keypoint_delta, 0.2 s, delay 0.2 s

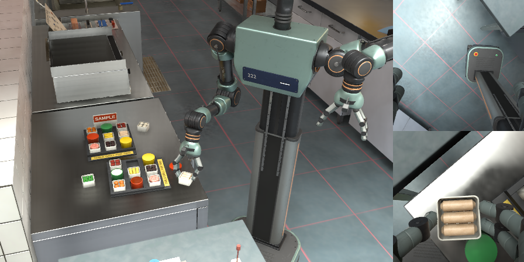R -22 1147 1427, -14 92 -36, -93 0 36, 47, tips 0 -32 146, 12 32 146, -12 32 147. L 497 784 1231, 0 100 0, -88 0 47, 126, tips 0 75 145, 12 -74 147, -12 -74 147. Base. Camera 1226, 1 55 84, 100 -2 0

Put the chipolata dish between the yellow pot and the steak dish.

R438480538455500506498500521t500505499i500497499m500497500 L499500501499499499499499499 B500500500
